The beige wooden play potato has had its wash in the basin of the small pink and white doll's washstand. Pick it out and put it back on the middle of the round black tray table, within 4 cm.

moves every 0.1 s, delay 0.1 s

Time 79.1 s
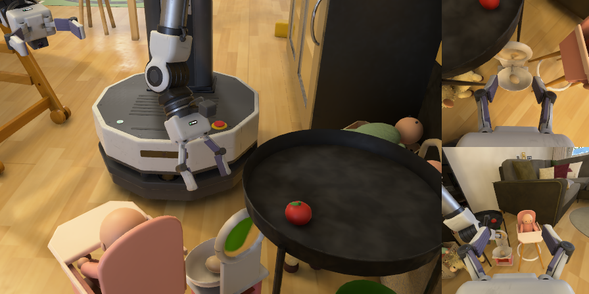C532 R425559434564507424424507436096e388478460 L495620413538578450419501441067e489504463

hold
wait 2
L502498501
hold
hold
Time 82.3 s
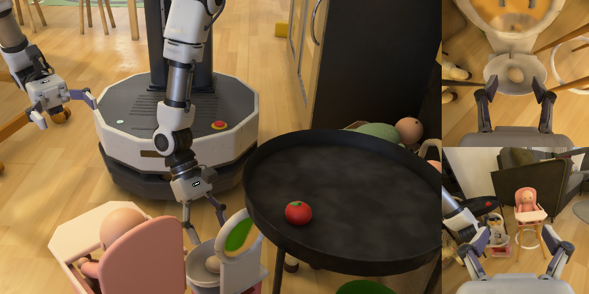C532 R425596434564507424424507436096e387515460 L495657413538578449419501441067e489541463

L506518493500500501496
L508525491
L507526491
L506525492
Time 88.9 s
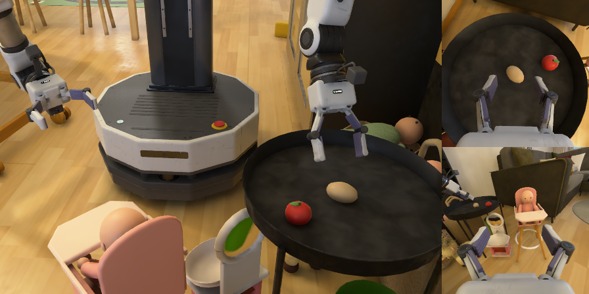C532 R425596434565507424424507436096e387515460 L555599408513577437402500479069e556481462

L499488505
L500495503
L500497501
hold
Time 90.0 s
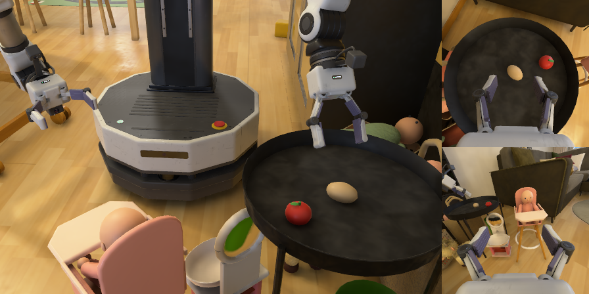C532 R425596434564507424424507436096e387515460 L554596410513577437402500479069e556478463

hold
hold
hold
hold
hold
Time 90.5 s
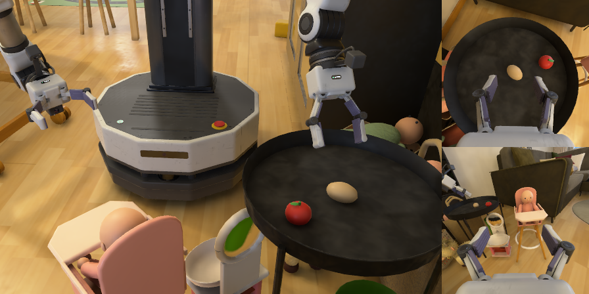C532 R425596434564507424424507436096e387515460 L554596410513577437402500479069e556478463

hold
hold
hold
hold
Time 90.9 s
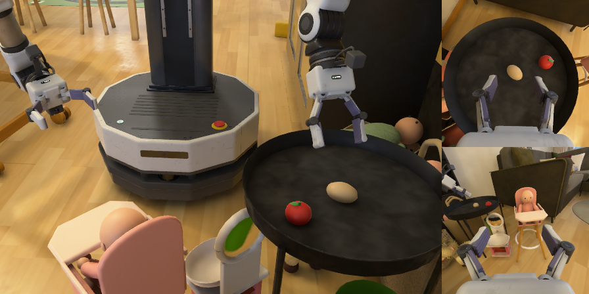C532 R425596434564507424424507436096e387515460 L554596410513577437402500479069e556478463

done
